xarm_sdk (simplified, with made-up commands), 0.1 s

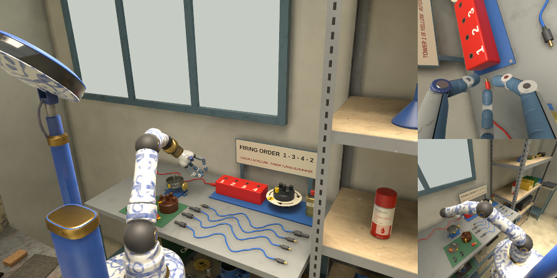R 652 152 128, 42 -55 -72, -41 60 -69, 22, tips 0 -22 145, 15 8 145, -15 8 145. Base. Camera -582 -724 879, 78 52 -36, 54 -84 -5
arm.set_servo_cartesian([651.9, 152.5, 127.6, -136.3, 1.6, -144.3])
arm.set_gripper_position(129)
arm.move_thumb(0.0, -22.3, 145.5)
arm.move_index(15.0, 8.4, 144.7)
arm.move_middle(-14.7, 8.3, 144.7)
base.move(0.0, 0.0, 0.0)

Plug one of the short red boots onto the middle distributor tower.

arm.set_servo_cartesian([692.3, 178.5, 96.3, -132.7, 0.3, -142.1])
arm.set_gripper_position(91)
arm.move_thumb(0.0, -14.7, 142.8)
arm.move_index(7.8, 4.4, 141.1)
arm.move_middle(-8.1, 4.4, 141.1)
